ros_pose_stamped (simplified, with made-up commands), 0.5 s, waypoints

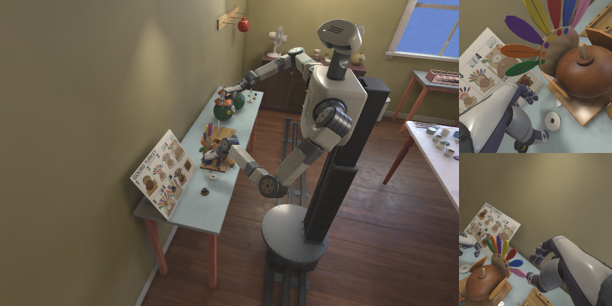R 540 -269 1008, 22 41 -88, 91 25 34, 22, tips 15 28 124, 24 65 125, 6 66 125, -10 40 66, -21 39 59. L 562 37 786, 0 0 -100, -96 26 0, 65, tips 15 -7 125, 24 -87 126, 6 -87 125, -10 -40 66, -21 -39 60. Base. Camera 349 1047 1708, 9 -77 -63, -99 -15 4
right_pose: {position: {x: 0.5396, y: -0.2692, z: 1.0076}, orientation: {x: -0.566, y: -0.788, z: -0.238, w: 0.030}}
right_gripper: {position: 0.0224}
right_thumb: {thumb_x: 0.0152, thumb_y: 0.0282, thumb_z: 0.1242}
right_index: {index_x: 0.0238, index_y: 0.0655, index_z: 0.1254}
right_middle: {middle_x: 0.0062, middle_y: 0.0658, middle_z: 0.1252}
right_ring: {ring_x: -0.0099, ring_y: 0.0399, ring_z: 0.0660}
right_little: {little_x: -0.0213, little_y: 0.0388, little_z: 0.0594}
left_pose: {position: {x: 0.5616, y: 0.0372, z: 0.7858}, orientation: {x: 0.607, y: -0.794, z: -0.002, w: 0.000}}
left_gripper: {position: 0.0653}
left_thumb: {thumb_x: 0.0146, thumb_y: -0.0070, thumb_z: 0.1246}
left_index: {index_x: 0.0235, index_y: -0.0874, index_z: 0.1257}
left_middle: {middle_x: 0.0058, middle_y: -0.0872, middle_z: 0.1254}
left_ring: {ring_x: -0.0100, ring_y: -0.0404, ring_z: 0.0661}
left_little: {little_x: -0.0215, little_y: -0.0393, little_z: 0.0598}
base: {forward: 0.0000, left: 0.0000, turn_left: 0.000}

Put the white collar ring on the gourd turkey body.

right_pose: {position: {x: 0.5396, y: -0.2692, z: 1.0077}, orientation: {x: -0.566, y: -0.789, z: -0.238, w: 0.030}}
right_gripper: {position: 0.0228}
right_index: {index_x: 0.0238, index_y: 0.0654, index_z: 0.1254}
right_middle: {middle_x: 0.0063, middle_y: 0.0661, middle_z: 0.1250}
right_ring: {ring_x: -0.0100, ring_y: 0.0398, ring_z: 0.0661}
right_little: {little_x: -0.0209, little_y: 0.0388, little_z: 0.0594}
left_pose: {position: {x: 0.5615, y: 0.0380, z: 0.7313}, orientation: {x: 0.608, y: -0.794, z: 0.000, w: 0.000}}
left_thumb: {thumb_x: 0.0145, thumb_y: -0.0067, thumb_z: 0.1246}
left_index: {index_x: 0.0235, index_y: -0.0872, index_z: 0.1257}
left_middle: {middle_x: 0.0059, middle_y: -0.0870, middle_z: 0.1254}
left_ring: {ring_x: -0.0097, ring_y: -0.0405, ring_z: 0.0665}
left_little: {little_x: -0.0213, little_y: -0.0393, little_z: 0.0600}
base: {forward: 0.0000, left: 0.0001, turn_left: 0.000}
